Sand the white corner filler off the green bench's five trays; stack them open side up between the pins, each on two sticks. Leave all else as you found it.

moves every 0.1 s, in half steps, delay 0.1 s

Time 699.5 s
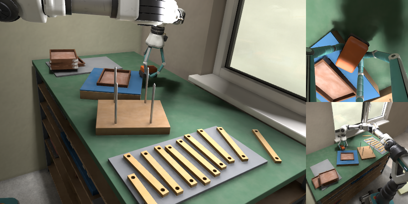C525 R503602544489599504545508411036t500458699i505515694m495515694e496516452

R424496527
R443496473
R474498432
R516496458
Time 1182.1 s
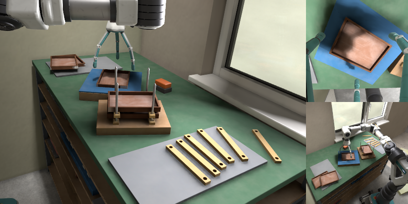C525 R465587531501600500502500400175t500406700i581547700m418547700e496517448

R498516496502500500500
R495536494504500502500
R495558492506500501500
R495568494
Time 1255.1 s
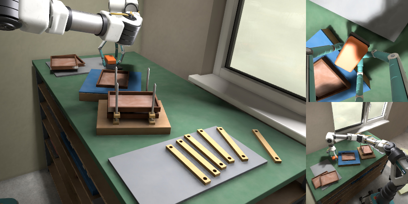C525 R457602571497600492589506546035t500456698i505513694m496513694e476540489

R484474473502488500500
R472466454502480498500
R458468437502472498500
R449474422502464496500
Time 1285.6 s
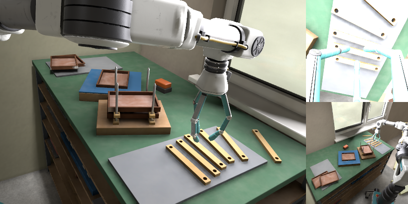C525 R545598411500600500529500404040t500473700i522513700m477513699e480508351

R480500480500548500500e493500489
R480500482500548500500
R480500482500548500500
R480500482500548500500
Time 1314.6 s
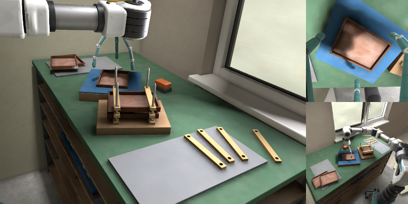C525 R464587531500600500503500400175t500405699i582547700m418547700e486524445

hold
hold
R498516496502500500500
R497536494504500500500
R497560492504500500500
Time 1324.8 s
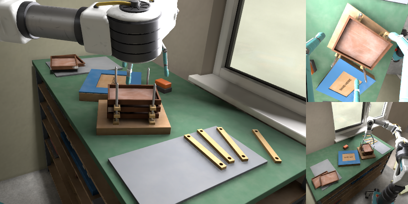C525 R494569464498600499402498481175t500406700i582547700m418547700e493519379

R407484605500460498500
R403494607500458498500e509500622
R401498609500458500500
R401500609500456500500
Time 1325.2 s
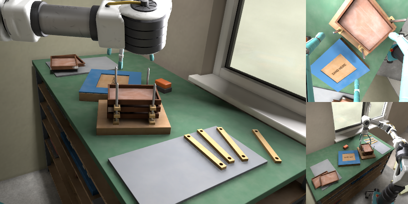C525 R481564480499600499408498461175t500406700i582547700m418547700e495519398

R401504609500456500500
R401508607502456500500e481492620
R401512607502456500500e474484617
R401514607502456500500e470486611
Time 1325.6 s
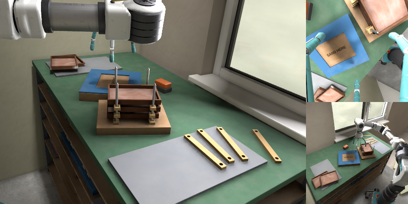C525 R465565498499600498421498439175t500406700i582547700m418547700e494519420

R403518607502456500500
R403522607502458500500
R403526605502458500500
R403528605502456500500
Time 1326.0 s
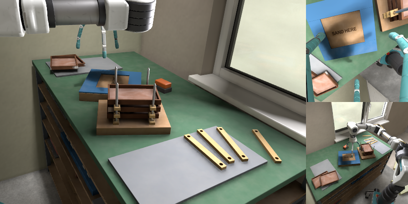C525 R449568516500600498438498421175t500406700i582547700m418547700e487517441

R405532607502456500500
R405534605502456500500
R405534605502458502500
R405532605504458502500
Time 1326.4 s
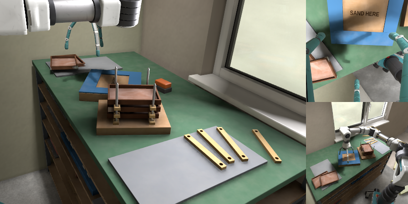C525 R434574534500600498460498408175t500406700i582547700m418547700e476519460

R405532605504458500500
R405534605504456500500
R405534605502456500500
R405534605502456500500
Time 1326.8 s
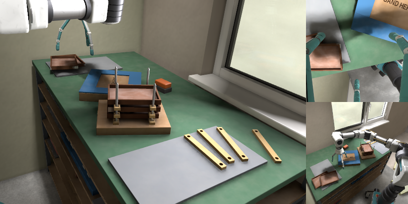C525 R419579552500600499483499401175t500406700i582547700m418547700e461520476

R405534605504458500500
R407534603504458500500
R408532599504458500500
R416530592504462500500
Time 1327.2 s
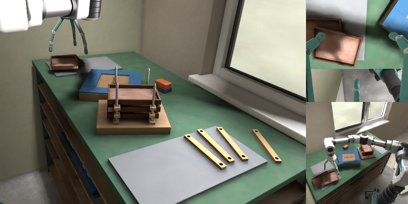C525 R403585570500600499508499400175t500406700i582547700m418547700e440521489

R430524575504468500500
R451516555502478500500
R471508531502486500500
hold
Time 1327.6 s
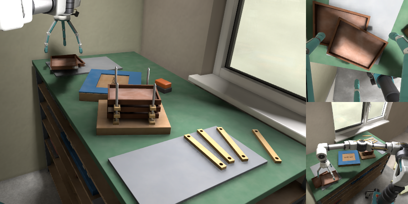C525 R391590583499600499527499404175t500406700i582547700m418547700e415520497

hold
hold
hold
hold
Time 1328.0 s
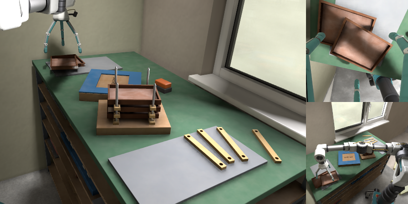C525 R390591585500600499530500405175t500406700i582547700m418547700e410520498

hold
hold
R497498494
hold
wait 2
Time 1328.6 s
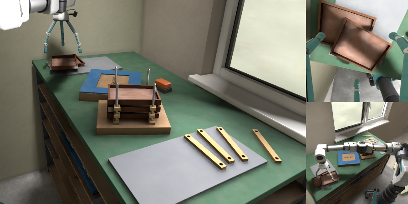C525 R390591585500600500530500405175t500406700i582547700m418547700e411520498

R498516496
R497538494502498498500
R497562494500496498500
R497572494
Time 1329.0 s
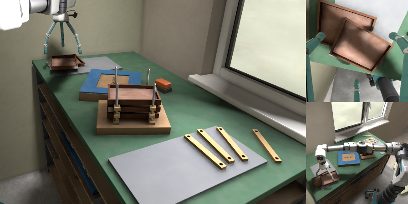C525 R390593585500600500530500405175t500406700i582547700m418547700e412521498

R498564496
R498550496
R498528496502500500500
R498514496
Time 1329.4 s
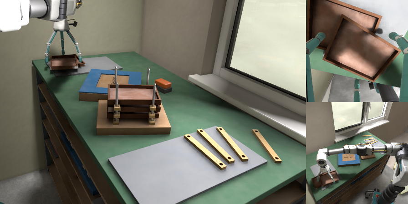C525 R390604585500600499532499405175t500406700i582547700m418547700e410527498

hold
hold
hold
Rt500502500i498499500m502499500
Rt500508500i493496500m507496500
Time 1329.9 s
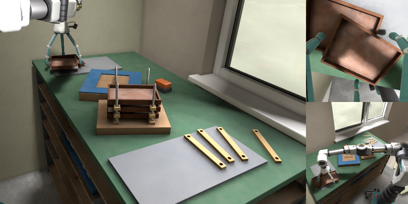C525 R390606585500600500532500405175t500406700i582547700m418547700e411528497

Rt500511500i490494500m510495500
Rt500511500i491495500m510495500
Rt500510500i491495500m510495500
Rt500510500i496498500m499501500
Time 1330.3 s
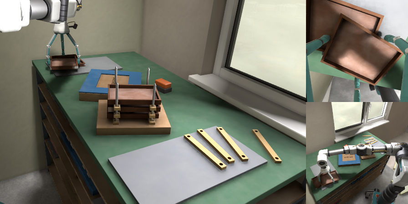C525 R390606585500600500532500405151t500419700i571541700m429541700e411528497

Rt500501500i496498501m504498501
Rt500504501i488494503m514492503
Rt500509502i482490503m521488503
Rt500511502i481490503m521489503
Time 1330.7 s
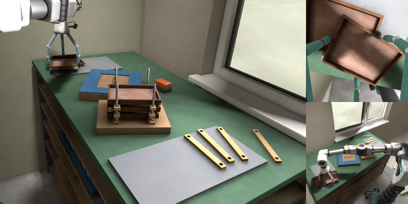C525 R390606585500600500532500405146t500423700i570539700m429539700e411528497

Rm520491503
Ri480491502
R498498496
hold
Rm520493502
hold
Ri479492503
R498488496
R500470496
R513454485
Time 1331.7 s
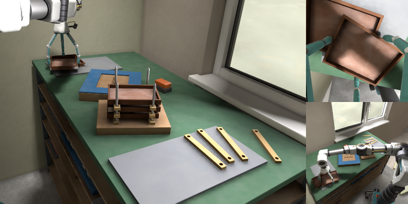C525 R390606585500600500532500405143t500425701i570538700m430538700e412528497

R539446466500504500500
R569452444500508500500
R594466427500512500500i478493503m521493503
R605478418498512500500
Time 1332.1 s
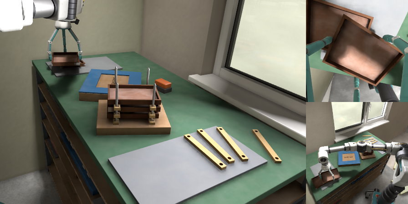C525 R395599581500600501530500405143t500425701i570538700m430539700e424525495

R609486416498512500500
R609492416498512500500
R609494416498512500500
R609494416498512500500m522493502
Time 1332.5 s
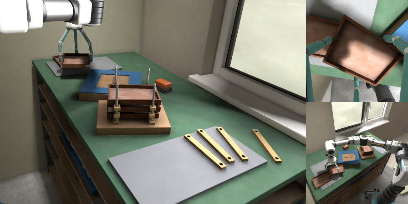C525 R413596568501600501523501403143t500426701i569539700m430539700e448526485

R609494416498512500500
R611496416498514500500
R611496416498514500500
R611496416498514500500
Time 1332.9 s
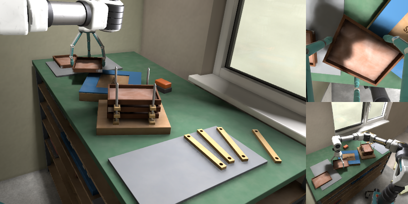C525 R432596554500600501516501401143t500426701i570539700m430539700e466526471

R609496418500512500500i478493502m522494502
R605496420500512500500
R600496425500510500500
R586496434498510500500t500506501
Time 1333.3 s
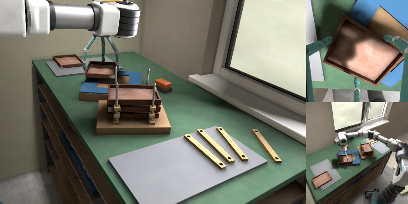C525 R450596541500600501509501400143t500426701i570539700m430540700e479527456

R566496448498508500500
R541496466m522493503
R520496482i478494503
hold
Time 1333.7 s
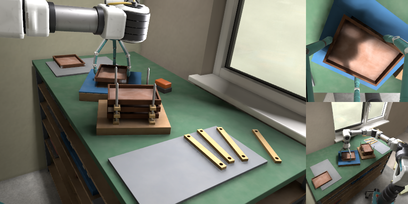C525 R463596531500600501504501400143t500426701i570539700m431540700e485527445

Ri477493502
Rt501506500m523493502
hold
Ri478494502
Rt501505501m522494503
Rt501505501
R498496500t501505501
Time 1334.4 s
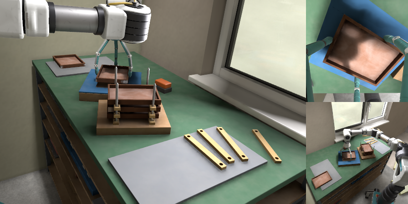C525 R464596531500600500504500400143t500426701i570540700m430540700e486527444

Rt501505501i477494503m523493503
Rt501505501
Rt501505501
Rt501505500m523494502
Rt501505500
R496498500500500498500t501504500
R496508504504500496500t501504501
R497518508507500491500t501504501
R497524506t501504501
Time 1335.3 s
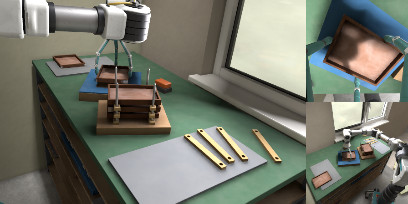C525 R464596531501600500504500400144t500426701i570540700m430540700e485527444

R496526504505500493500t501504501
R496518500t501504500
R494512497t501504500
R493504493t501504500
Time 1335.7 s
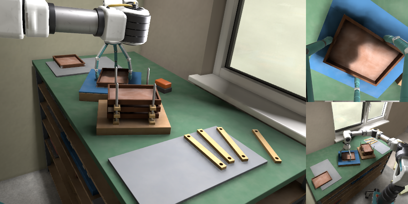C525 R464601532504600504504503400144t500426701i570540700m430540700e486528444

R491500491t501504501
R491498491t501504501
Rt501504501
R495498494498500502500t501504500i477495502
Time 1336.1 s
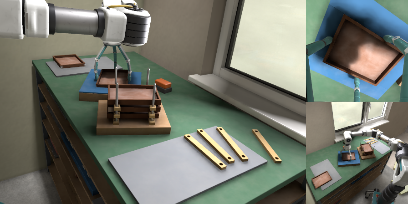C525 R464601532505600504504504400144t500426701i570539700m431540700e486529443

Rt501504500m523495502
R498500496498500504500t501505501
R500500496t501505501
R500500498t501505501
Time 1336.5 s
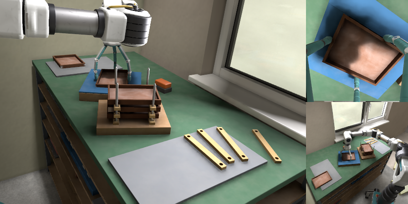C525 R463602531503600504504504400144t500425700i570539700m431539700e486529443

R500500498500500502500t501505501
R500500498500500502500t501505501
R500500498t501504501
R500500498500500502500t501504501
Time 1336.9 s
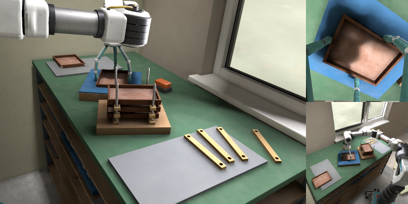C525 R464602531502600504504504400144t500425701i570539700m431539700e486529443

Rt501504500
Rt501504500i477496502
Rt501504500
Rt501504501
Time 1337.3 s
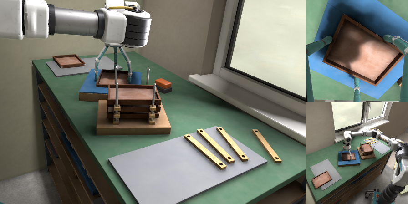C525 R464602531501600504504504400144t500425700i570539700m431539700e486530442

Rt501504501
Rt501502501i488498502m511498502
Rt500500499i500501500m500501500
Rt500499500i501501500m499501500
Rt500498500i501501500m499501500
Rt500498500i501501500m499501500
Rt500498500i502502500m498501500
Rt500490500i507505500m493505500
Rt500488500i507505500
Ri503503500
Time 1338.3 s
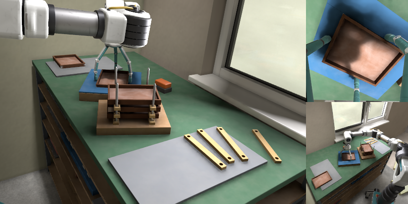C525 R464603531501600504504504400157t500418700i575542700m425542700e486530442

Rt500497499
hold
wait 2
R498478498t500503500i499499500m502499500
R502460496500502500500t500509500i494497500m507496500
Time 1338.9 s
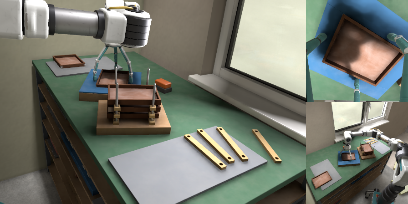C525 R464603531501600504504504400169t500410699i578545700m421545700e486530442

R520442482498510500500t500512500i491495500m510495500
R543440464496520500500t500512500i491495499m510495499
R570454448496530500500t500512500i491495499m509495499
R581472439496534502500t500512500i491495500m510494500
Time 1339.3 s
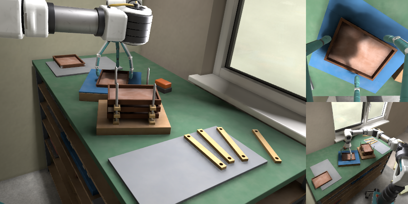C525 R467595529501600503499503400144t500423699i569540700m432540700e487527440

R573486443496532502500t500512500i490494500m511494500
R556492457496524500500t500512500i489494500m511493500
R532496475498514500500t500512500i490494500m511494500
Rt500505500i490494500m510494500
